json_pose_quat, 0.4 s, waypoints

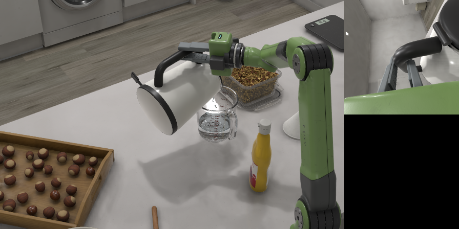R 526 -52 340, 82 56 -8, 0 -15 -99, 22. Camera -441 752 1141, 61 -49 -63, -63 -78 -1
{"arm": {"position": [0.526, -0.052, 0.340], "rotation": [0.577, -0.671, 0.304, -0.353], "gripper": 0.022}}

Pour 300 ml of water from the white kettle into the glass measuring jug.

{"arm": {"position": [0.526, -0.009, 0.321], "rotation": [0.500, -0.731, 0.261, -0.384], "gripper": 0.000}}
